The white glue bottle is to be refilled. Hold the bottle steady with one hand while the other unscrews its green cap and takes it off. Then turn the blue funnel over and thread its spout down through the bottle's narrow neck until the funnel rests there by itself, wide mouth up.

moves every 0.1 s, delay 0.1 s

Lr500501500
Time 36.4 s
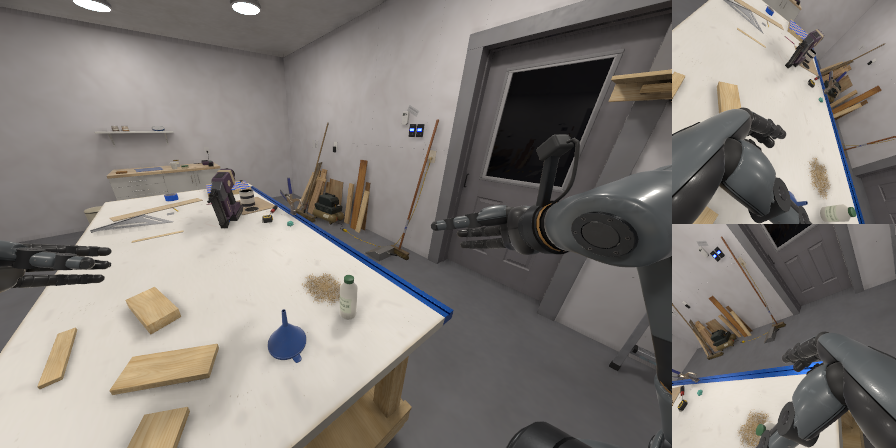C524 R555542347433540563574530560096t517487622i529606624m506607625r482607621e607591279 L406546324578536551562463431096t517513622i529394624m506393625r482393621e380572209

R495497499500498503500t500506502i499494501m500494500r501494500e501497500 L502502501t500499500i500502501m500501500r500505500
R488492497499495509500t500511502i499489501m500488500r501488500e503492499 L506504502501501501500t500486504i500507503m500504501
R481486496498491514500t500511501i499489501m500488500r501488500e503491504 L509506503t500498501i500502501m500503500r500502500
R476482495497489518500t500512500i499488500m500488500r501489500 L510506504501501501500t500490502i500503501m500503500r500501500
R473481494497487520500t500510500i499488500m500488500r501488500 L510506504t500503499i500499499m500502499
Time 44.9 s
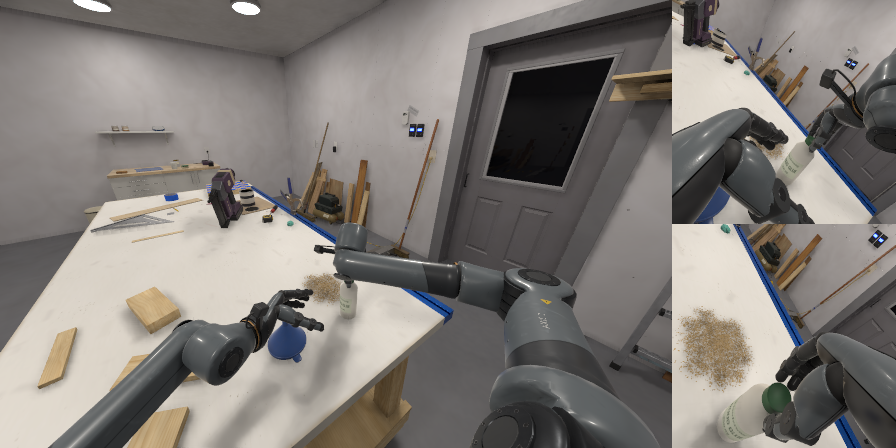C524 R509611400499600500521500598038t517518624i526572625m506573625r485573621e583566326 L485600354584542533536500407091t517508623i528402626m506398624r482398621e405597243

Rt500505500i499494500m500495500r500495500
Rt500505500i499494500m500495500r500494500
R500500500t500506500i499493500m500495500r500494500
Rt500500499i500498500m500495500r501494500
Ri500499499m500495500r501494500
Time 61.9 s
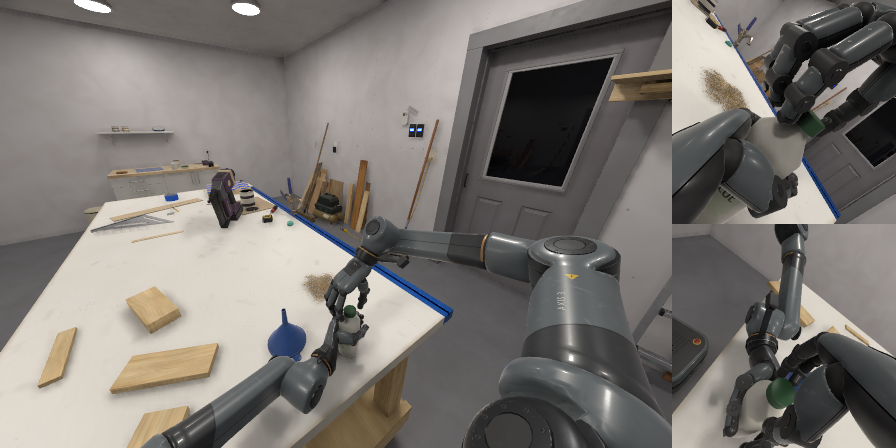C523 R507610365500600499411499454049t517514623i526579625m506579625r485579621e587548322 L519627368593510535535500406016t519464619i526432621m506431622r485427621e434593265

R500501500501549501500
R500501501501549501500
R500500501501545501500
R499500500501537501500
R499500500501531501500e491473489
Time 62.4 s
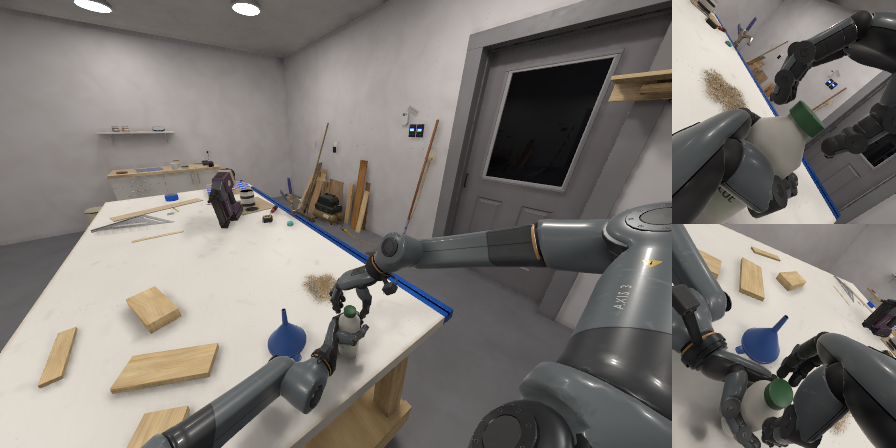C523 R508609365499600500408499539049t517514623i526579625m506579625r485579621e594530307 L519627368593510535535500406016t519464619i526432621m506431622r485427621e434593265

R499500501501528501500e480465492
R498500500501524501500
R496501499500520500500
R497502499500516500500
R499502501500509500500
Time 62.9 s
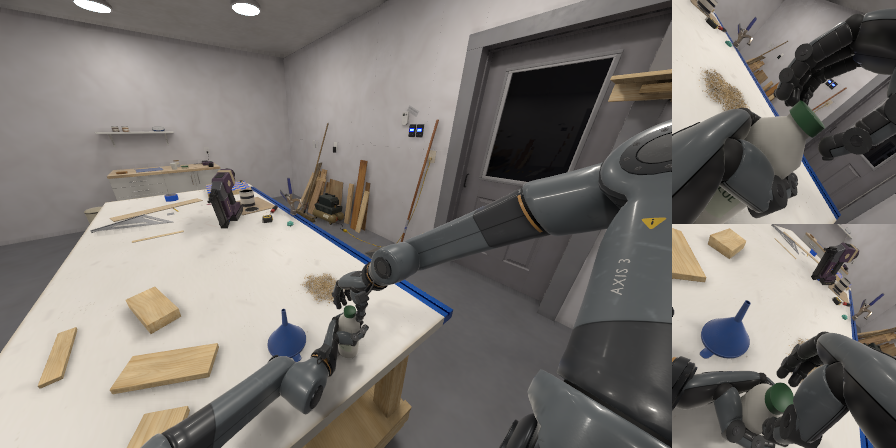C523 R507610364499600501435499576049t517514623i526579625m506579625r485579621e579509302 L519627368593510535535500406016t519464619i526432621m506431622r485427621e434593265

hold
hold
hold
R499501501
Rt500501501i500498500m500499500r500499500
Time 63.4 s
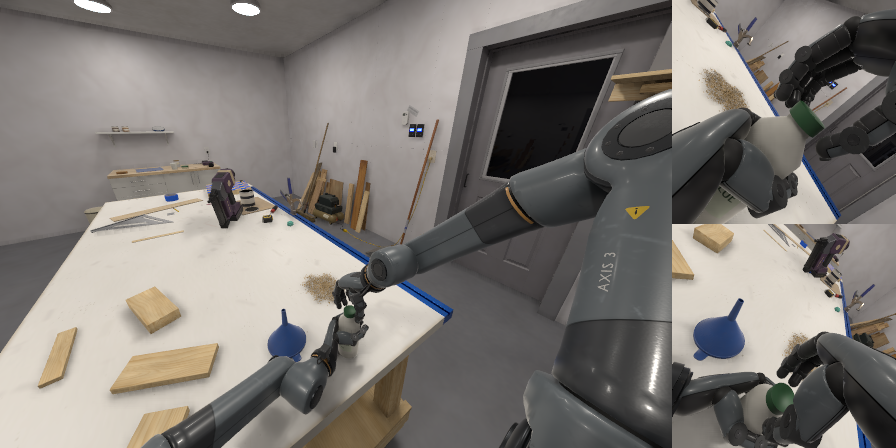C523 R507610364499600501439498579049t517514623i526579625m506579625r485579621e572504300 L519627368593510535535500406016t519464619i526432621m506431622r485427621e434593265

R501500501t500505501i499495500m500495500r500495500
R502499501t500505500
R501498501499500499500t500505500i499494500m500495500r500495500
R501498501t500505500i499494500m500495500r501494500
Ri499494500m500495500r500494500
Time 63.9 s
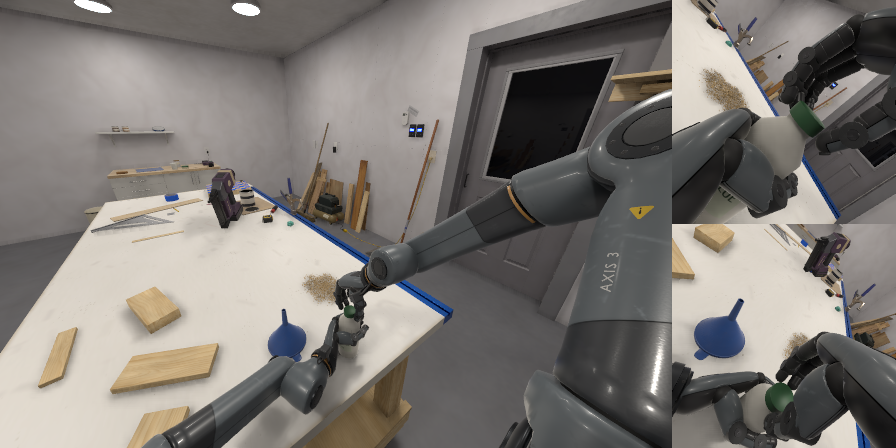C523 R508609364500600501439499579038t517519624i526573625m506574624r485574621e572504300 L519627368593510535535500406016t519464619i526432621m506431622r485427621e434593265

Rt500504500i499494500m500495500r501494500
Rt500505500i499494500m500495500r501494500
Rt500505500i500498500m500495500r501494500
Rt500500499m500495500r501494500
R500501501m500495500r501494500
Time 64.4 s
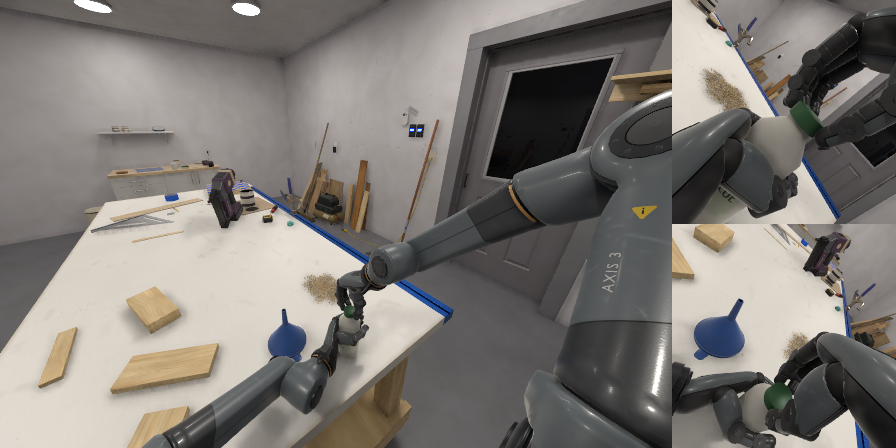C523 R508609364500600501439500579027t517523624i525568625m506566625r486564621e572503300 L519627368593510535535500406016t519464619i526432621m506431622r485427621e434593265

Rt501507499i499494499m500499500
Rt501516497i499490498m500498499
Rt502519496i499489497m500498498
Ri499489497m500496498
R500500501499492500500t502517496i499488496m500495498e514510502
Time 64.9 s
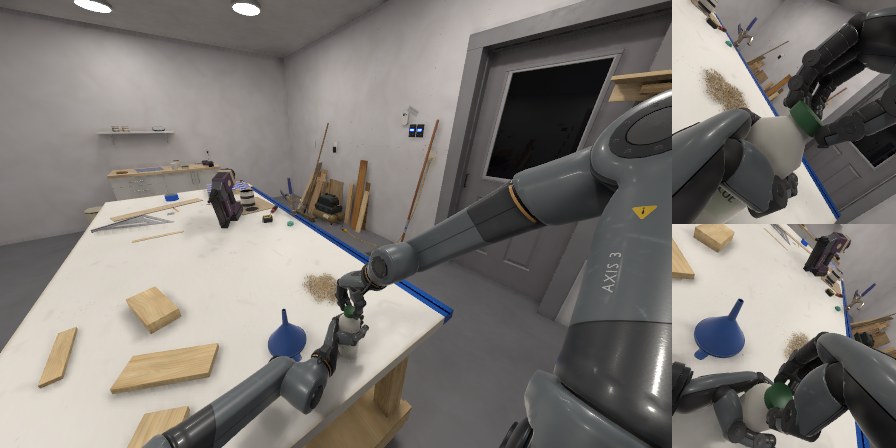C523 R508609364500600501439500579025t517525623i525567625m506565625r486559621e572503300 L519627368593510535535500407016t519464619i526432621m506431622r485427621e434593265

R501500502499479499500
R503500503499467499500t502518496
R502501503499457500500t502519495i499486496m500495498
R500502501499451500500t501521494i499484496m500494498
R498501501499449499500t501521494
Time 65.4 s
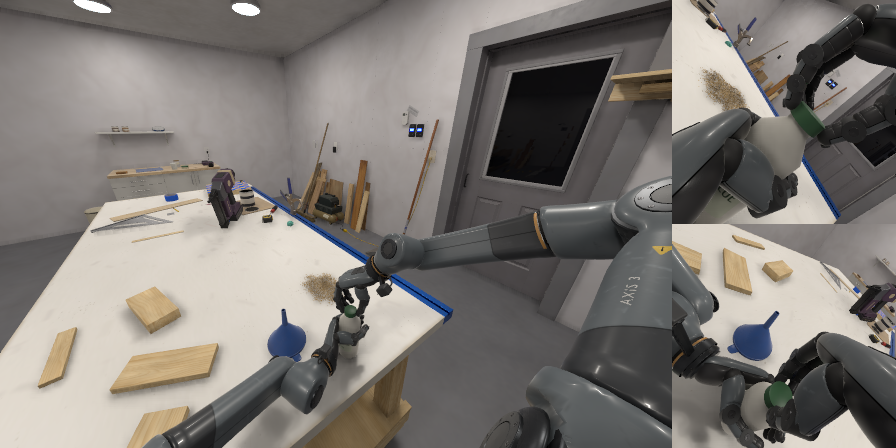C523 R508608364500600500407500536024t517525624i525567625m506565624r486559621e590522304 L519627368593510535536500407016t519464619i526432621m506431622r485427621e433593265

R499501501499450499500i499484495
R501502502499450499500t503521494
R502501502498450499500
R501501501498450499500
R500502501499450498500
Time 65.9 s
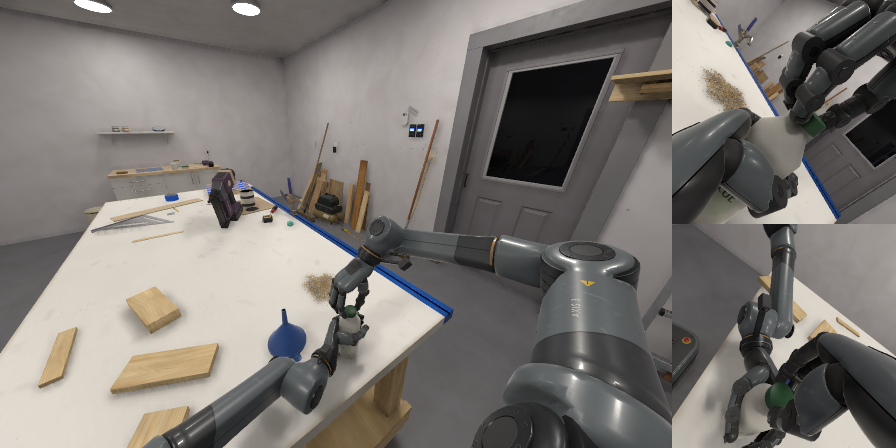C523 R507608364499600500416499446024t516526623i525567625m506566625r486559621e590549320 L519627367593510535536500407016t519464619i526432621m506431622r485427621e434593264

R501501501500451498500e465523528 Le502502499
R501501501499451498500
R501501501499451498500
R501501501500456499500e472498516
R501501502500464499500e480487510
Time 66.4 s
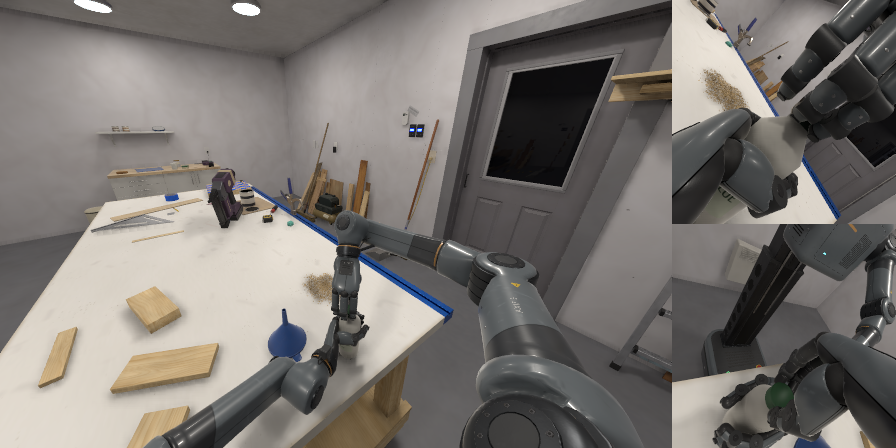C523 R507608364499600500491500400024t516526623i525567625m506565625r486559621e573562333 L519627367593510535536500407016t520464619i526432621m506431622r485427621e434593264

R502501501500478499500
hold
hold
R501501502500500500500
hold
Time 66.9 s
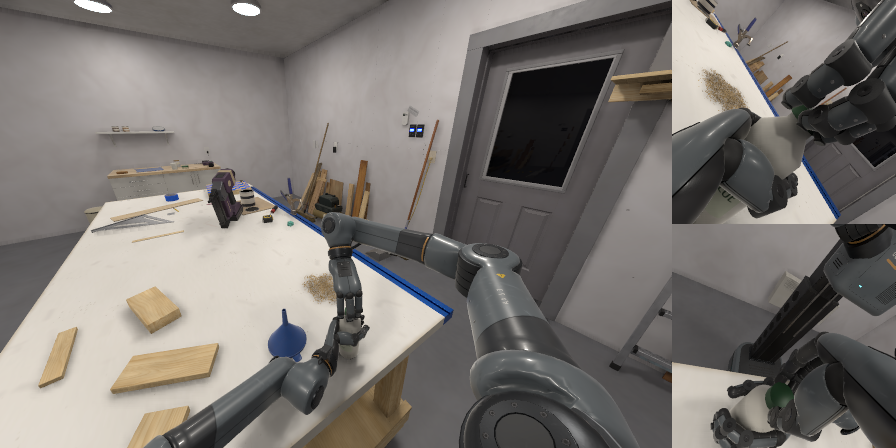C523 R507608364500600500519500402024t515526623i525566625m506566625r486559621e567558336 L519627367593510535536500407016t519464619i526432621m506431622r485427621e434593265

Rt504519495i499486497
Rt502509498i499494499m500497499
Rt500499500i500500499m500501500
Rt500499500i500501499r500501500
Rt500499500i500502500m500502500r500502500
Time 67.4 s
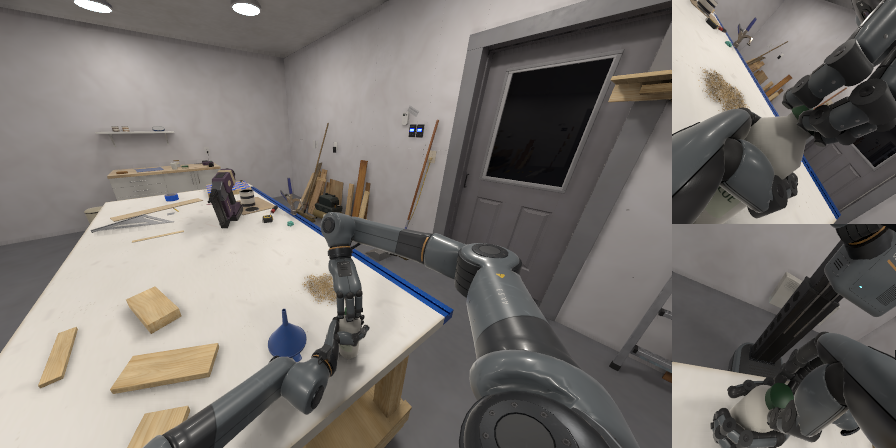C523 R507608364500600500519500402027t515524624i525568625m506566625r486559621e567558336 L519627368593510535536500407016t519464619i526432621m506431622r485427621e434593265

Rt500499500i500502500m500502500r500503500
Rt500497500i500504500m500504500r500505500
Rt501491500i501509500m500511500r499511500
Rt502491500i501509500m500513500r499515500
Rt501494500m500508500r499514500
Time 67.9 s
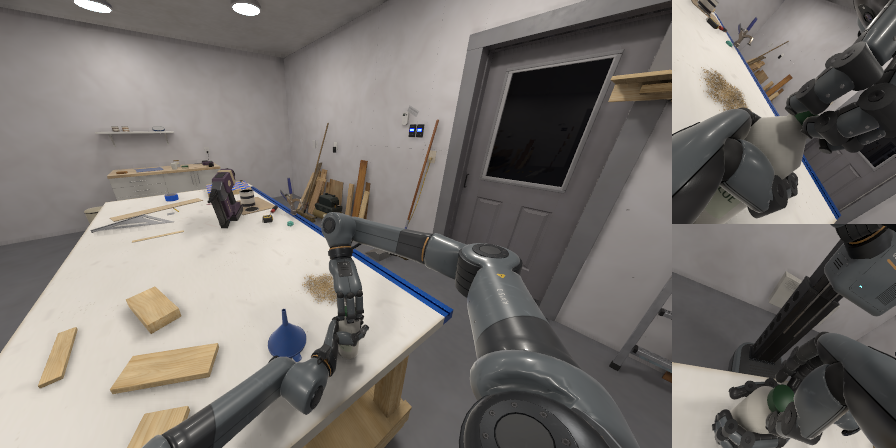C523 R508608364500600500519500402040t515518624i526575625m506575625r486568621e567558336 L519627368593510535536499407016t520464619i526432621m506431622r485427621e434593265

Rt501498500m500502500
hold
hold
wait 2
R499501501500508500500
R499501501500519500500
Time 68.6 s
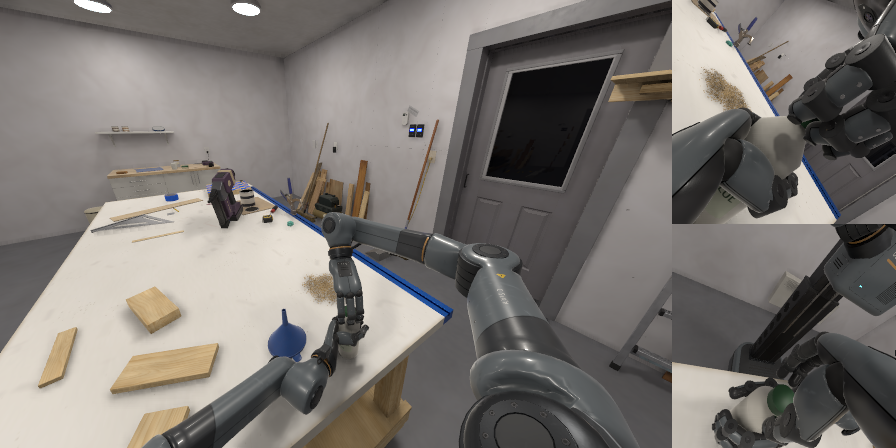C523 R508608364500600500519500402048t517514624i526579625m506579625r485579621e567558336 L519627368593510535536499407016t520464619i526432621m506431622r485427621e434593265

R500501502500530500500
R501501502500538500500
R500501501500542501500
R500501501500544501500e529483481
R500500502500539501500
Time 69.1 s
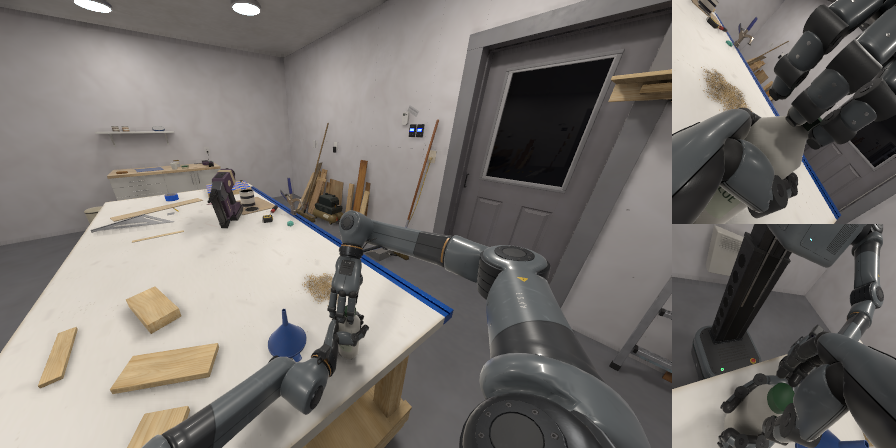C523 R507608364501600500463501407048t517514624i526579625m506579625r485579621e576557331 L519627367593510535536499407016t520464619i526432621m506431622r485427621e434593264

R500500502500531501500
R500501502500520501500
hold
hold
R499501501500500500500
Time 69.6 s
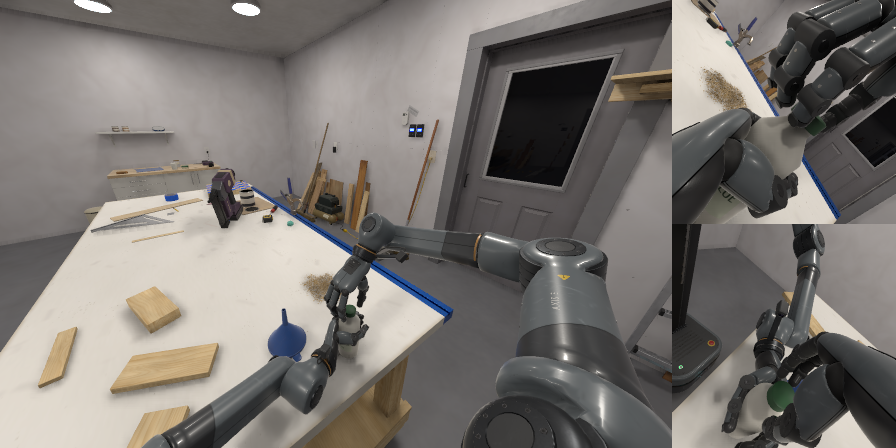C523 R507608364500600500424500435048t517514624i526579625m506579625r485579621e585550324 L519627368593510535535499407016t520464619i526432621m506431622r485427621e434593265

hold
Rt500503500i500498500m500498500r500498500
Rt500507500i499495500m500495500r500495500
R498501501t500506500m500495500r500495500
R497501501t500505500i499494500m500495500r501494500
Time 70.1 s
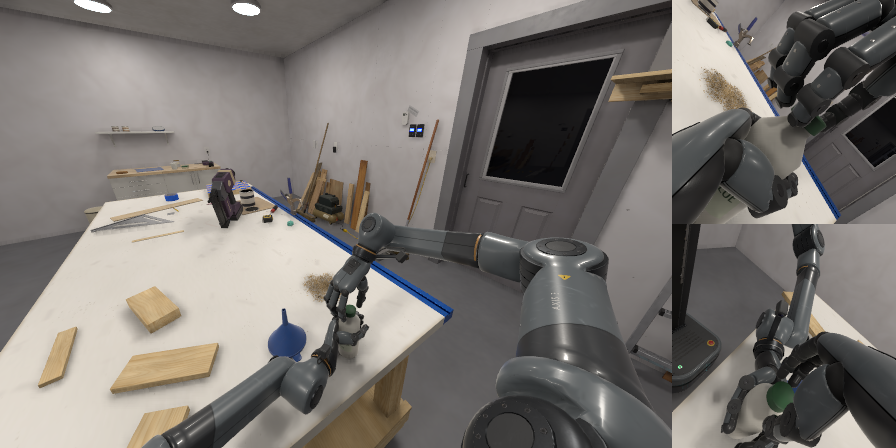C523 R507608364500600500424500435044t517517624i526577625m506577625r485577621e586550324 L519627367593510535536499407016t520464619i526432621m506431622r485427621e434593265

R496501500t500504500i499494500m500494500r501494500
Rt500504500i499494500m500495500r501494500
Rt500501500i499494500m500494500r501494500
Rt500499500i499494500m500494500r501494500
Ri499494500m500494500r501494500
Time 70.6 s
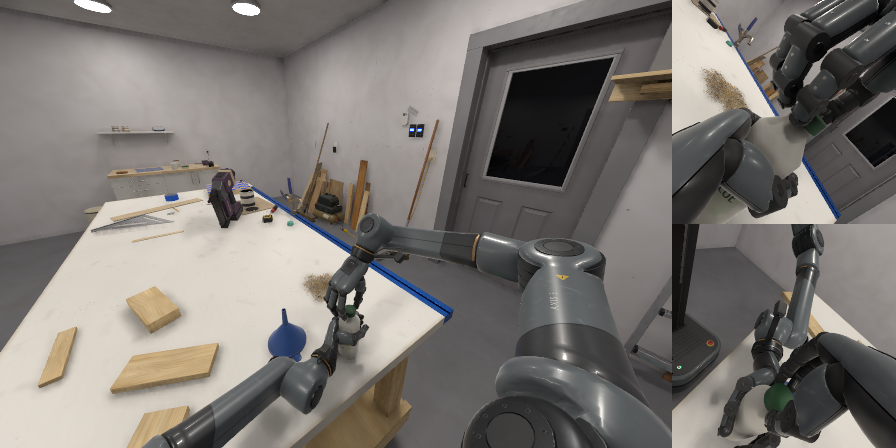C523 R506608364500600500424500435031t517521624i525568625m506569625r486568621e585550324 L519627367593510535536499407016t520464619i526432621m506431622r485427621e434593265

Ri500498500m500494500r501494499
Rm500494500r501494499
R500501502i500500499m500494499r501494500
Rt500508499i499493499m500498499
Rt501516497i499490497m500498498
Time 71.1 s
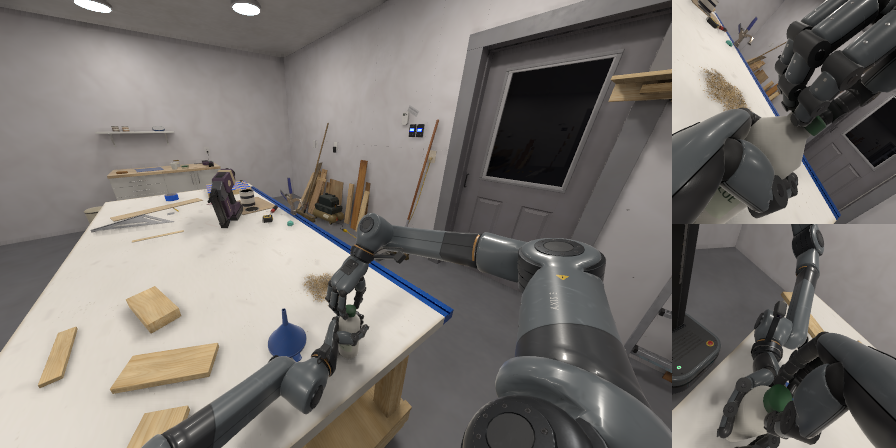C523 R506608364500600500424500435028t517519624i525565625m506562625r486559621e585550324 L519627368593510535535499407016t520464619i526432621m506431622r485427621e434593265

Rt501518496i499488497m500497498
R500501502500492500500i499489497m500496498
R500500501500481500500t501517497i499488497m500494498r500499500
R499500501500470500500t502518496i499487496m500493498
R499501502499462500500t502520495i499485495m500493497
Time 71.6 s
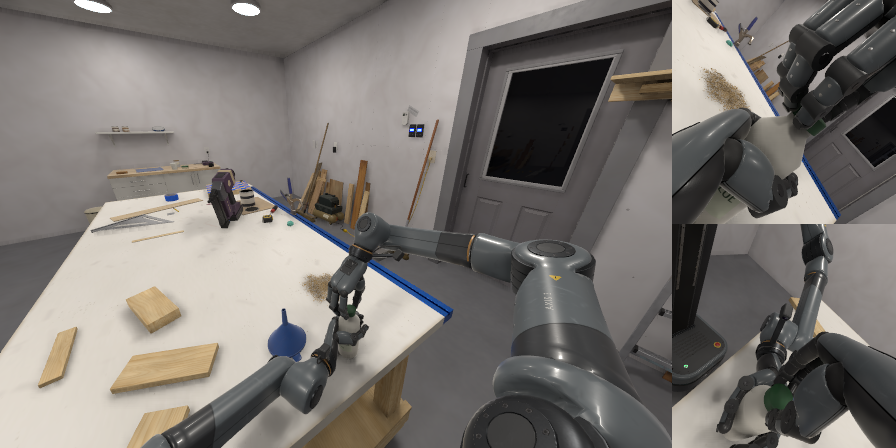C523 R506608364500600500433500426025t517522624i525564625m506562625r487556621e583552327 L519627368593510535535499407016t520464619i526432621m506431622r485427621e434593265

R499501502499457499500t502522494i499484495m500492497
R499500501500456499500
R499500501500461499500t502522494
R499501501500468499500e481499510
R499501502500480499500
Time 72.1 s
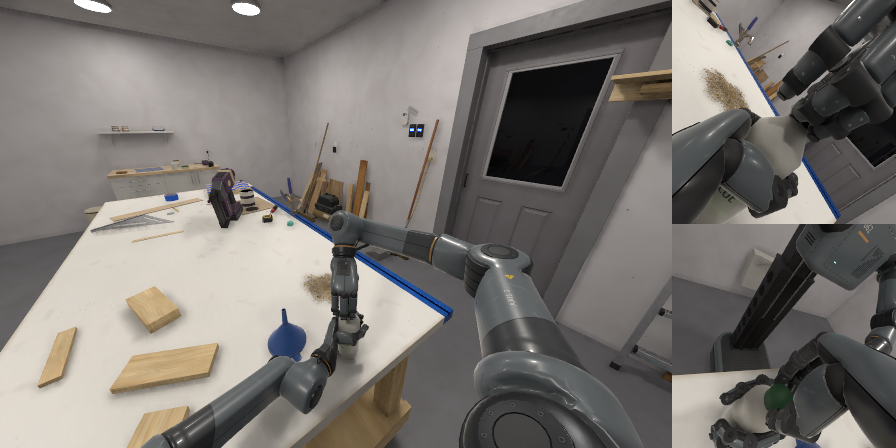C523 R506608363500600500500500400024t517523623i525564626m506562625r487556621e569558335 L519627368593510535536499407016t520464619i526432621m506431622r485427621e434593265

R499500502500491500500
hold
hold
hold
R498498501
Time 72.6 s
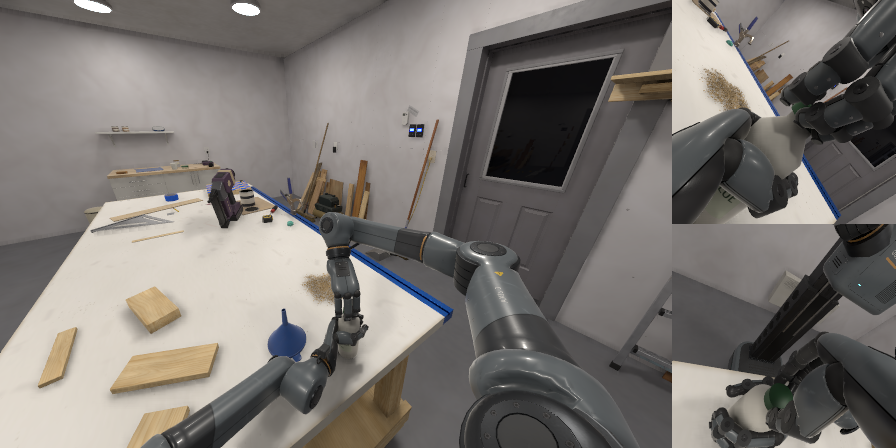C523 R506608364500600501519501402024t517523623i525565626m506563625r487556621e566557336 L519627368593510535536499407016t520464619i526432621m506431622r485427621e434593265

R499495501e499494500 Le503504499
R499494501e500493500
R498494502e499493500
R499495502e500496500
R500495502e500497500
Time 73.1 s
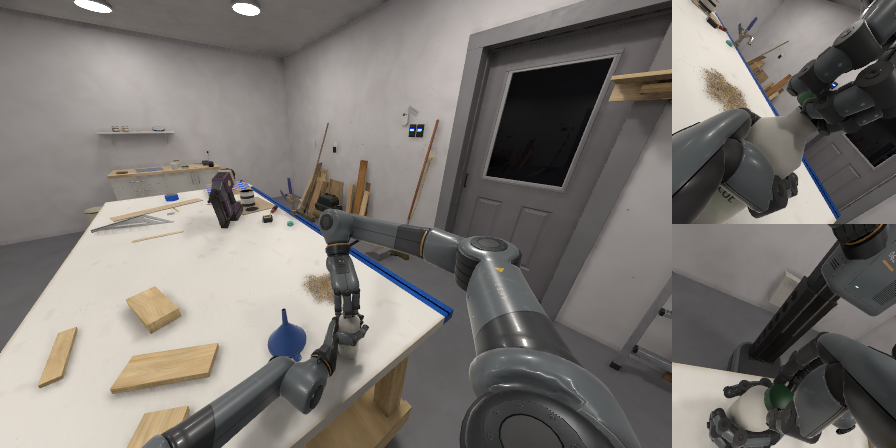C523 R506605364500600501519501402024t516523623i525564626m506563625r487556621e566555336 L519627368593510535535499407016t520464619i526432621m506431622r485427621e434593265

R500497501e499495500
Re500498500
R500500501
hold
hold
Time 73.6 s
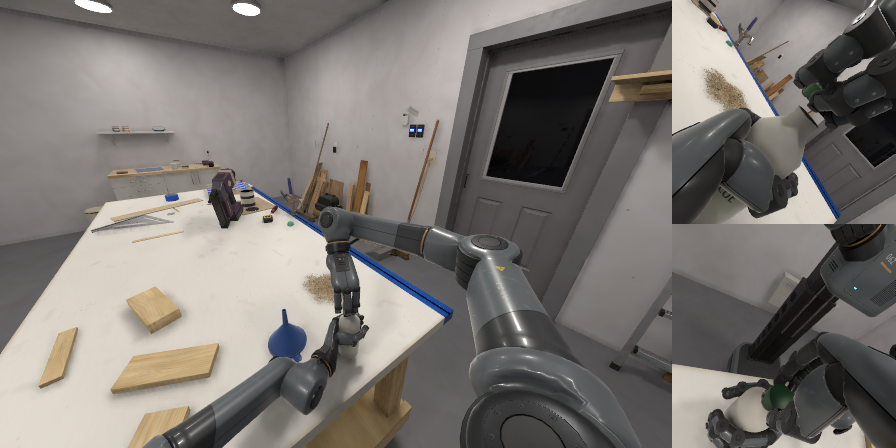C523 R506604364500600501519501402024t516523623i525564626m506563625r487556621e566554336 L519628367593510535535499407016t520464619i526432621m506431622r485427621e434593265

hold
R500501502
R500502503
hold
Rt504521495m500491496
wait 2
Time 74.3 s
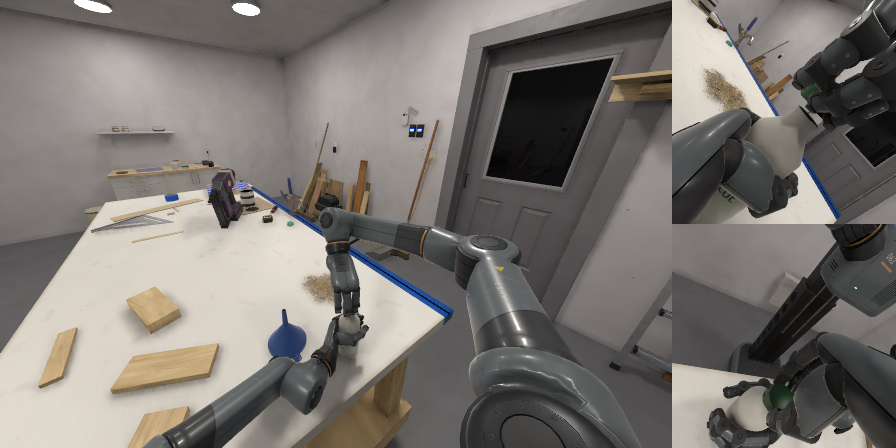C523 R506605364500600501519501402024t516523623i525564626m506563625r487556621e566554336 L519628367593510535535499407016t520464619i526432621m506431622r485427621e434593265

L500501501500500500500
hold
hold
R500500500
hold
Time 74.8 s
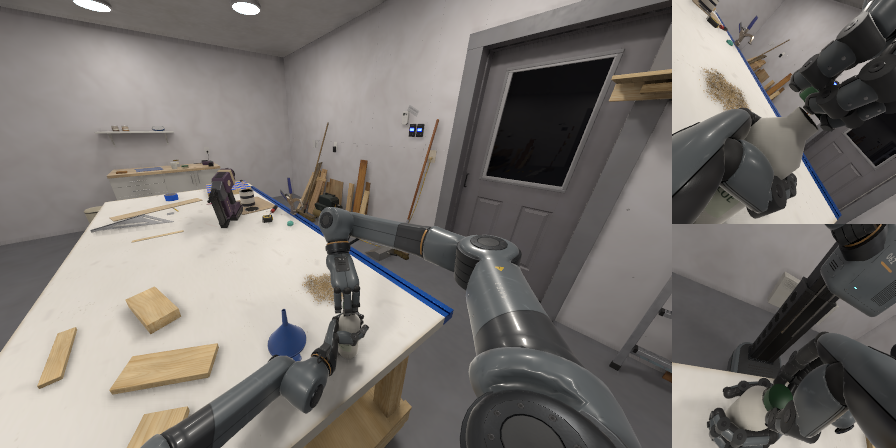C524 R506605364500600500519500402024t517522624i525564626m506562625r487556621e566554336 L519627367593511535535499407016t518464619i526432621m506431622r485427621e433593264

hold
L500500501500500500500
hold
hold
L500501499t506467484r500502500
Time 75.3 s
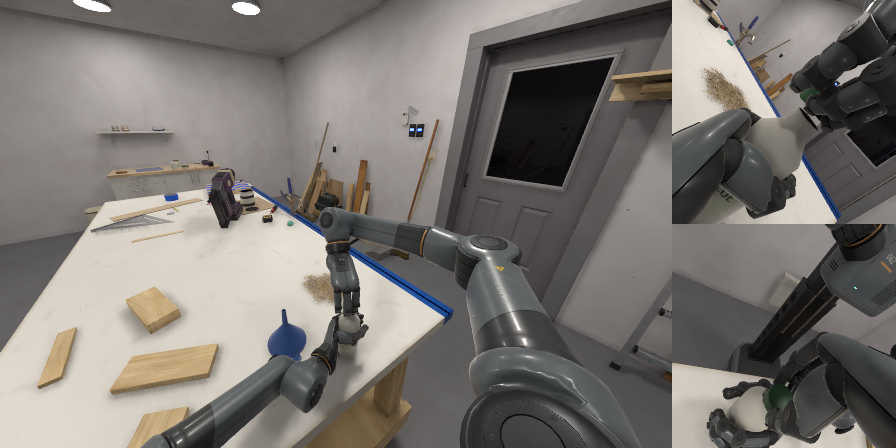C524 R506605364500600500519500402024t517522624i525564626m506562625r487556621e566554336 L519627368593510535536498407016t517464619i526432621m506431622r485427621e433593264

hold
R507499505500503500500 Lt503483494i499510499r500501500
R520497514499508500500 Lt500501500i500501500r500499500
R534498524499512500500 Li500499500m500499500r500498500
R544503530500514500500 Lt500499500i500499500m500498500r500497500
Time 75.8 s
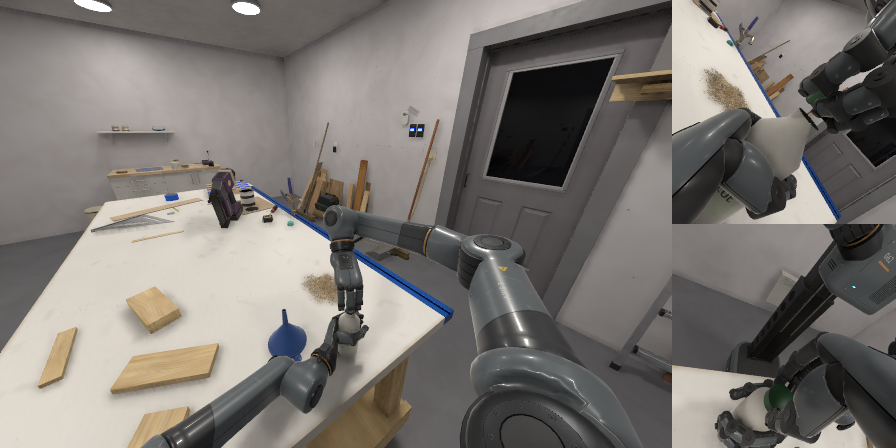C524 R510604366500600500514500401024t517522624i525564626m506562625r487556621e568554335 L519627367593510535536499407019t517467619i526431622m506431622r485428621e434593264

R549510533500515500500 Lt500499500i500499500m500497500r500497500
R550517534500515500500 Lt500499500i500499500m500496500r500496500
R544526531501515499500 Lt500513503i501490502m500490502r499492500
R537537526501514499500 Lt500525503i502481502m500484502r499487500
R526547518501512499500 L493501497501500499500t500535502i502474501m500480502r499484500
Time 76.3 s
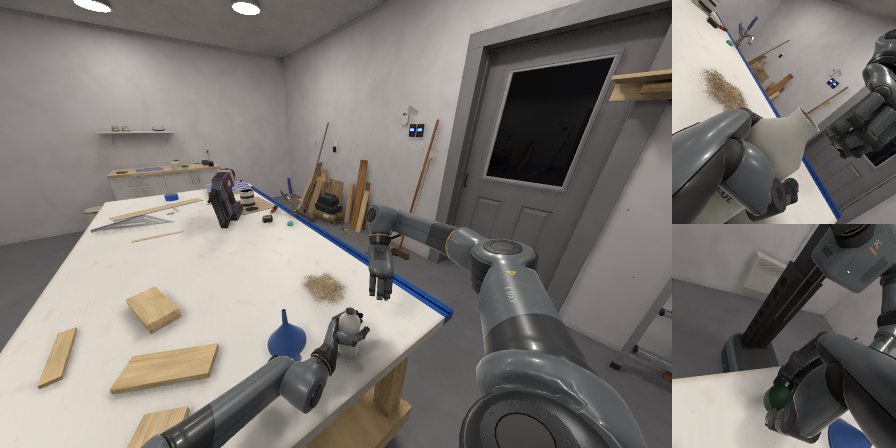C524 R534611384500600499486499401024t517522624i525564626m506562625r487556621e571556333 L519627367593511535536499407030t517472620i526425622m506426622r485422621e433593264

R512555508501509500500 L482502492t500529500i502475499m500480501r499484500
R501553502501506500500 L469498487501500500500t500520499i502484499m500481500r499485500
R498544499501505499500 L460489484500500502500t500511499i501494500m500486500r499486500
R498532499501504499500 L458480483498500505500i500499500
R499521499 L461472484497500509500
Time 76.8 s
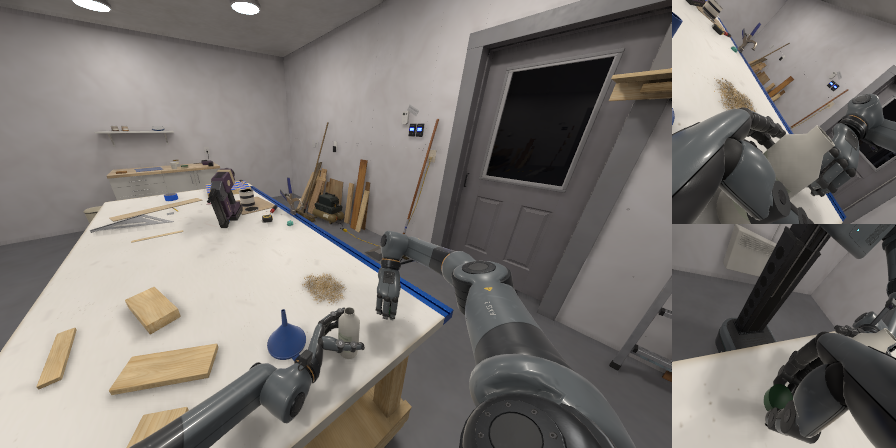C524 R541637388500600499469499405024t517522624i525564626m506562625r487556621e567568334 L507626362593511536536500407096t517511622i529394623m506396624r482398621e421593258

R500512499501501500500 L469469486497501511500
L476471488497501511500
L483479492497500509500
L491490497
hold
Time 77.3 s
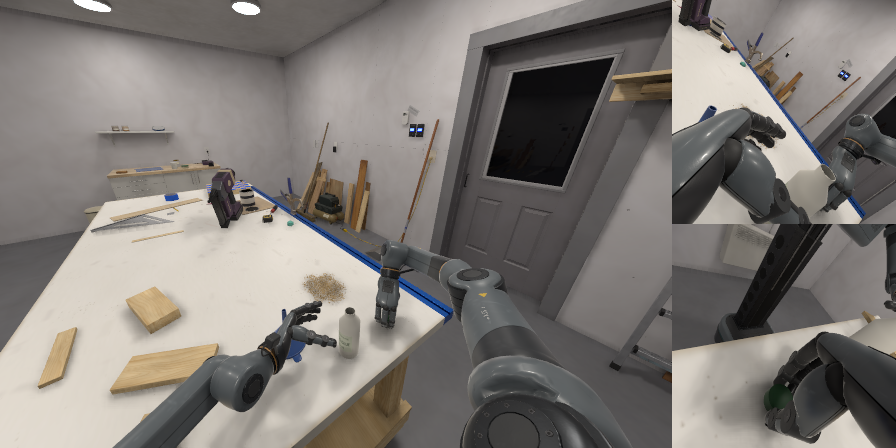C523 R541643388500600500467500406024t517522624i525564626m506562625r487556621e566571335 L491613356589530535537500407096t517513622i529394623m506393624r482393621e410602243

R500501501
L500500500
hold
hold
hold
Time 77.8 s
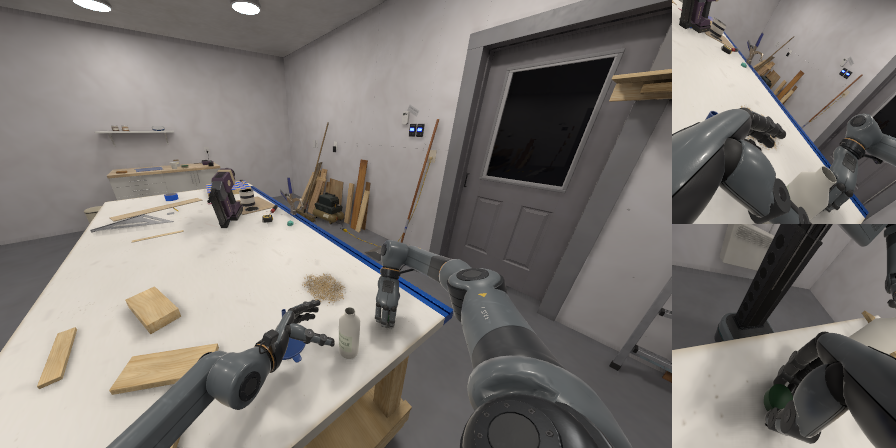C524 R541644388500600500467500406024t517522624i525564626m506562625r487556621e566571334 L491613356589530535536500407096t517513622i529394623m506393624r482393621e409602243

R499499499
hold
R500499499
hold
hold
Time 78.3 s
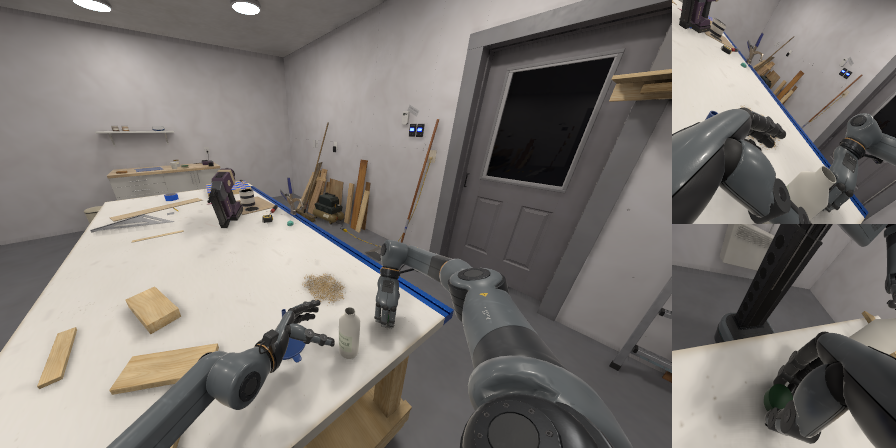C524 R540643388500600500467500405024t517522624i525564626m506562625r487556621e567571334 L491613356589530535536500407096t517513622i529394623m506393624r482393621e409602243

Rt502522494i499484494m500493497
R500502500
R500504500
R500506499
R500506499
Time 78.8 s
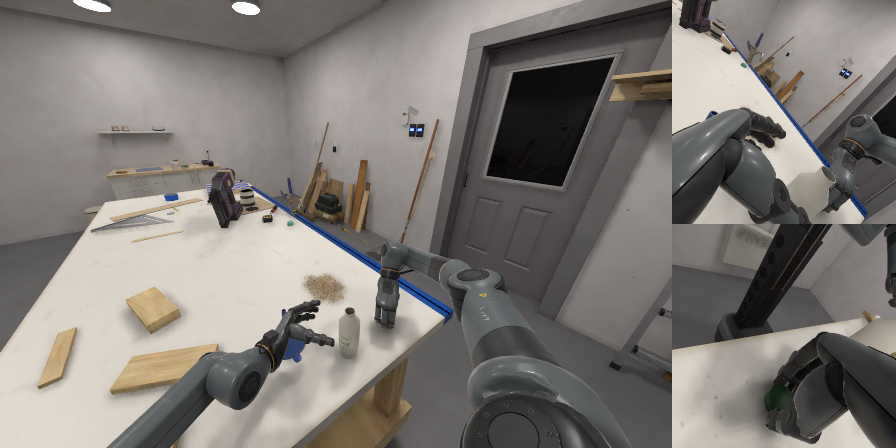C524 R540644388500600500467500406024t516522624i525563625m506562625r487556621e566571334 L491613356589530535536500407096t517513622i529394623m506393624r482393621e409602243

R500500500
hold
hold
hold
hold
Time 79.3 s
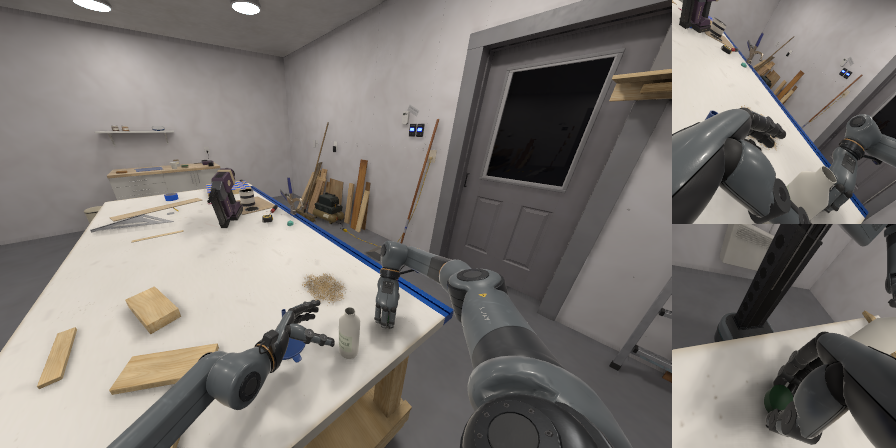C524 R540644388500600500467500406024t515522624i525563625m506561624r487556621e566571334 L491613356589530535536500407096t517513622i529394623m506393624r482393621e409602243

hold
Rt502513498i499492498m500496499 L492491503498500506500t500496501i499510501m500505500r500505500
Rt500501500i500499500m500499500 L483481506496500512500t500490502i498516502m500511500r501511500
Rt500499500i500501500m500501500r500501500 L476474509494500517500t500488501i498516501m500512500r501512500
R499499500t500499500i500501500m500502500r500502500 L473473511492500520500t500486501i499513500m500512500r501511500
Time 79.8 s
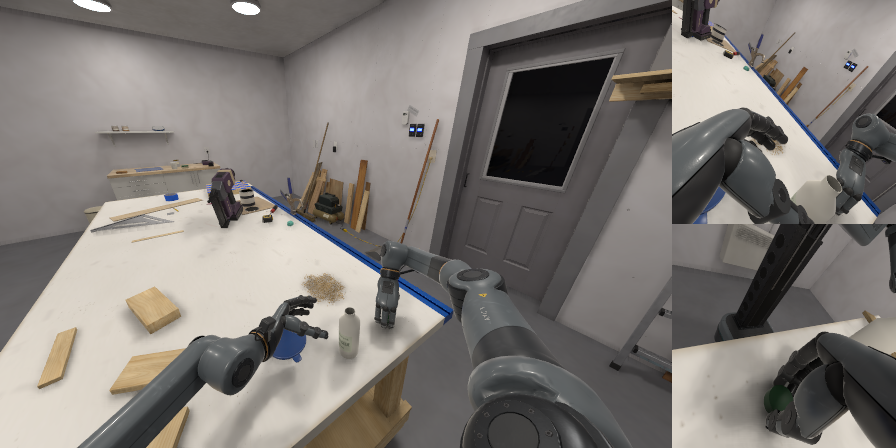C524 R540644388500600500467500406026t515520624i525563625m506562625r487556621e566571334 L486608358585542533537500407086t517506623i528406625m506401624r483401621e407599244

R500493500t500499500i500502500m500503500r500503500 L470476512491500521500t500488500i499511500m500512500r501512500
R500487500t500498500i500502500m500503500r500504500 L470482513491501522500t500488500i499506500m500512500r501512500
R500484500t501494499i501510499m500510499r499510500 L470489512492501523500t500488500i500505500m500512500r501512500
R500484499t501492500i501513500m500513500r498519500 L470496512492500523500t500496500m500501500
R500483499t501496500i501511500 L470503512492500522500t501481498i499513498m500504499r500505500
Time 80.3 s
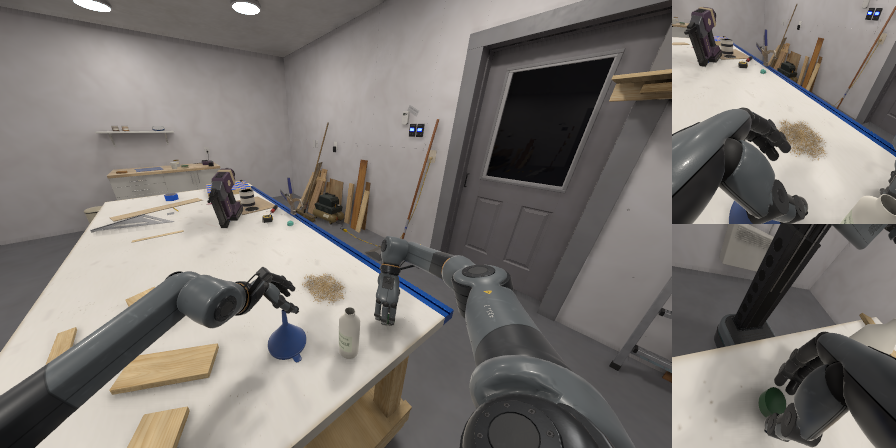C524 R540639388500600500467500405037t516516623i526570625m506569624r486563621e568569334 L469600364561576524536500407052t517488624i527419625m506419625r484419621e402577253

R500484499t501501500m500506500r499511500 L472509512492500521500t500499500i500502500m500503500
R500484500 L477511511493500518500t500491499i500505500m500505500
R500485500 L482511508495500514500t499506501i500495501m500502501
R500490500 L489507504497500508500
L496502501499500503500
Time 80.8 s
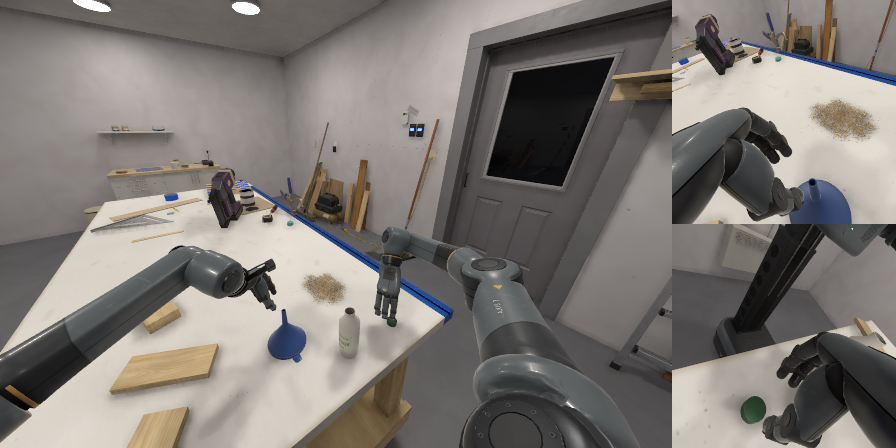C524 R541630388500600500467500405046t517515623i526578625m506578624r485578621e570565333 L455606369533593513536500407042t517481624i526424625m506422625r485422621e406566260

Lt500502500i500499500
hold
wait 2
R497496500497504501500t500501500i500499500m500499500 L505509500t500494500i500505500m500506500r500505500
R493492501494507502500 L511519501
R491490502493509503500 L513527501i500505500m500506500r500505500
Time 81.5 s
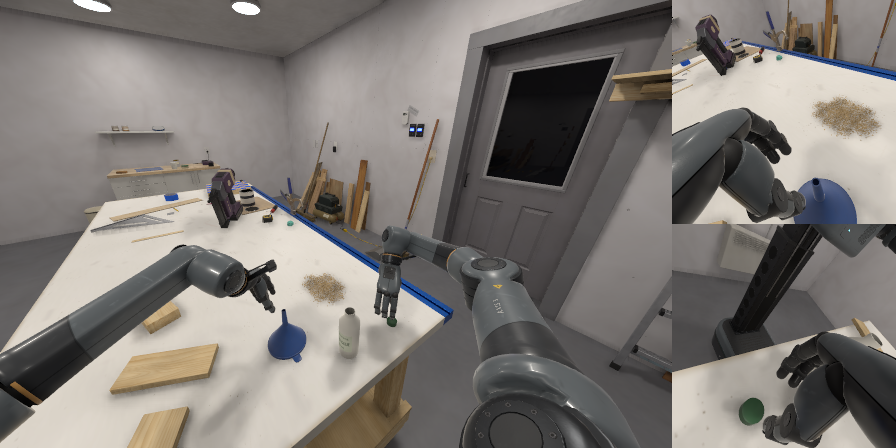C524 R540630388500600498465498406046t517515623i526578625m506578624r485578621e570565334 L455607369532594512536500407044t516484624i526423625m506423625r485423621e407566261

R491489502493510503500 L513529502t500495500i500505500m500506500r500505500
R490487502492510504500 L509527502t500495500i500505500m500506500r500505500
R488485501491511504500e484502507 L507522500t500495500i500505500m500506500r500505500
R488486501491511504500e485495506 L503516500t500495500i500505500m500506500r500505500e504509501
R490487502491511503500e487491505 L502510500t500495500i500505500m500506500r500505500e504506501
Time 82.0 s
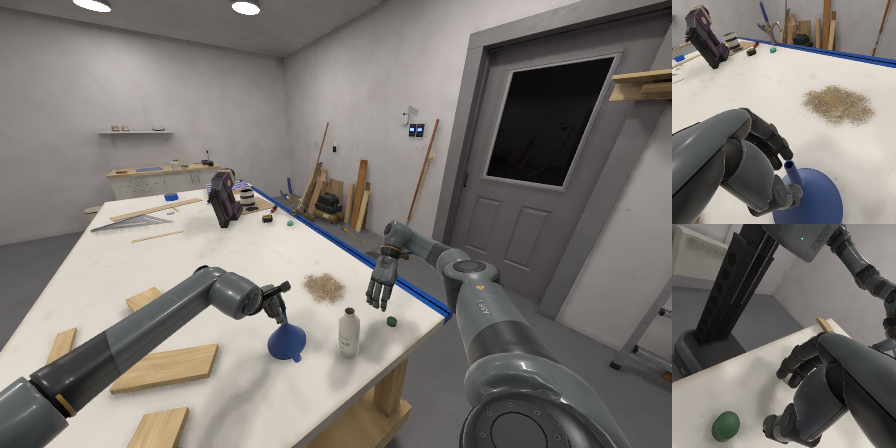C524 R534623388492598484449482416045t517516623i526577625m506577624r485578621e562568336 L461621370532594512536500407027t517475624i525431625m506433625r485431621e411571262

R491488502492511503500e489490505 L501506500t500495500i500505500m500506500r500506500e501504501
R491487502492510504500e492489503 L500502500500500501500t500494500i500505500m500506500r500506500e502502500
R491488501492510504500e493488503 Lt500494500i499505500m500506500r500506500e501501500
R491488501492511503500e493485503 Lt500494500i499505500m500506500r501506500
R491489500492511503500e495485503 Lt500499499i500501499m500506499r501506500
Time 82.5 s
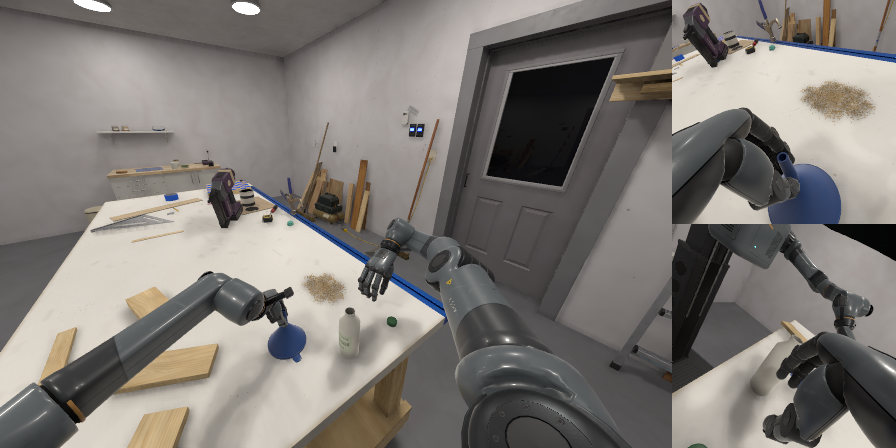C524 R528616389482594470436466431045t517516623i526577625m506577624r485578621e557562339 L461624370531594512536500407012t516468624i525438625m506442625r486439621e412573263

R491489500491511504500 Lt501492497i500505498m500503498r501507500
R491488501490512504500 Lt502481494i499510497m500504497
R491488501490513504500 Lt503474491i499513496m500505497
R491488500490513504500e513496497 Lt503479493i499511496e500499500
R490488498490512505500e516496496 Lt503482494i499512496m500507497
